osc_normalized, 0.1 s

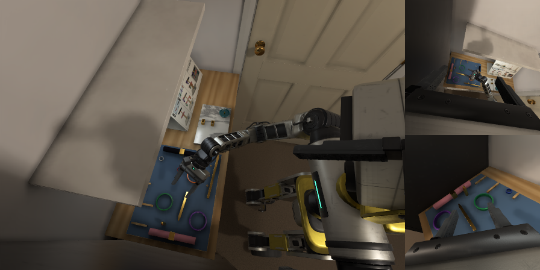R 516 -51 106, 53 66 -54, 77 -63 -1, 68. L 317 91 681, 69 -27 -67, -21 -96 16, 110. Base. Camera 413 122 887, 3 -47 -88, -100 -5 -1

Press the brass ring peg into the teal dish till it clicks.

[0.069, 0.135, 0.005, 0.003, -0.003, 0.066, -0.23, 0.000, 0.000, 0.000, 0.000, 0.000, 0.000, -1.00, 0.000, 0.000, 0.000]
